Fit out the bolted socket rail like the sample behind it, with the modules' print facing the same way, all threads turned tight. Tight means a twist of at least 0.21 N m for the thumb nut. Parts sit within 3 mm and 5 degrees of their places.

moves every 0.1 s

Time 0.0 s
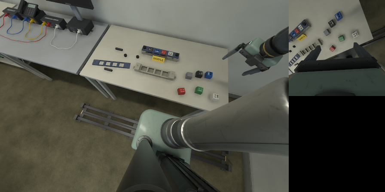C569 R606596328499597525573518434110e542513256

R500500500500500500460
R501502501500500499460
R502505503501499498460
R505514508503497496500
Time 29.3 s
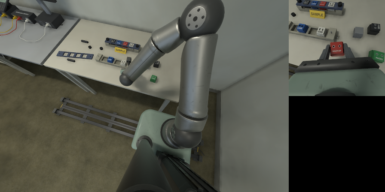C569 R472648363500567574600500499044e531541319

R466499535500509500500
R466499535500509500500
R466500534501508500500
R467500534501508500500
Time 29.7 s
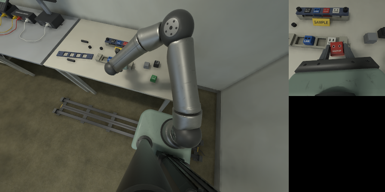C569 R456648379511567573599500486044e520552326

R467500534500508501500
R468501532500508501500
R474505526501506500500
R481511519501504500500
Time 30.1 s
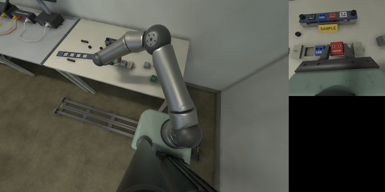C569 R443649392519567571597500474044e507565329

R489517512501503500500
R496522506
R498520501
R500516500
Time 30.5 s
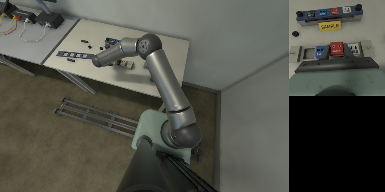C569 R440658396521567571596500471044e502573331

R500514500
R500512500
R500509500
R500506500
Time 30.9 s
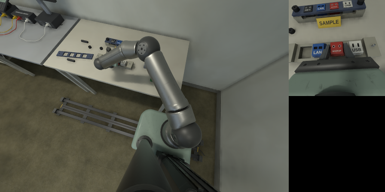C569 R440663396521567571596500471044e501576332

hold
hold
R500501499500500500510
R500501499500500500504
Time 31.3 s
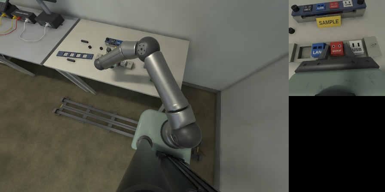C569 R440664395521567571596500471050e501576332

hold
hold
R500497500e503501502
R500492500
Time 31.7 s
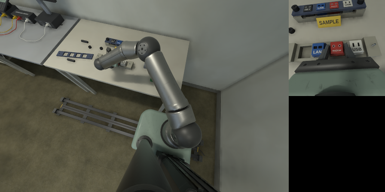C569 R440663395521567571596500471048e501576332

R501484501
R503475501500499500500
R510476500500494500500
R521482499500488500500
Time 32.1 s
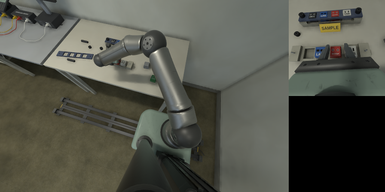C569 R443653395516567573598500478048e506569331

R533490500500482500500
R541497500500478500500
R545501499500475500518
R546502498500474500500
